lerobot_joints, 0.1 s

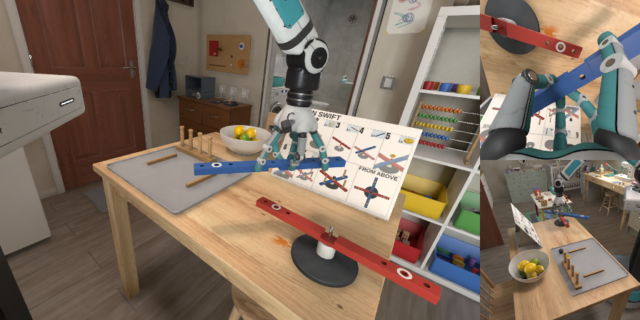R joints -15 46 88 0 46 -76, 643 155 936, 0 0 -100, 0 100 0, 27, tips 0 -22 146, 89 -29 145, 12 18 145, -11 17 145, -89 -29 145. Torso joints 754. Base. Camera 394 -360 1175, 21 89 -40, 98 -19 8
{"j1.pos": -14.7, "j2.pos": 45.9, "j3.pos": 87.6, "j4.pos": 0.4, "j5.pos": 46.3, "j6.pos": -75.7, "grip.pos": 17, "thumb_x.pos": 0.0, "thumb_y.pos": -22.1, "thumb_z.pos": 145.8, "index_x.pos": 89.5, "index_y.pos": -29.1, "index_z.pos": 145.1, "middle_x.pos": 11.7, "middle_y.pos": 17.6, "middle_z.pos": 144.8, "ring_x.pos": -11.2, "ring_y.pos": 17.3, "ring_z.pos": 145.3, "little_x.pos": -88.8, "little_y.pos": -28.9, "little_z.pos": 145.0, "t1.pos": 754.3, "forward.pos": 0.0, "left.pos": 0.0, "turn_left.pos": 0.0}

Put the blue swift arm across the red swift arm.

{"j1.pos": -11.6, "j2.pos": 47.7, "j3.pos": 84.2, "j4.pos": 0.3, "j5.pos": 48.0, "j6.pos": -87.8, "grip.pos": 7, "thumb_x.pos": 0.0, "thumb_y.pos": 2.3, "thumb_z.pos": 130.0, "index_x.pos": 90.0, "index_y.pos": -29.4, "index_z.pos": 144.5, "middle_x.pos": 9.7, "middle_y.pos": -1.3, "middle_z.pos": 135.8, "ring_x.pos": -9.1, "ring_y.pos": -4.6, "ring_z.pos": 134.3, "little_x.pos": -89.4, "little_y.pos": -28.6, "little_z.pos": 145.4, "t1.pos": 754.4, "forward.pos": 0.0, "left.pos": 0.0, "turn_left.pos": 0.0}
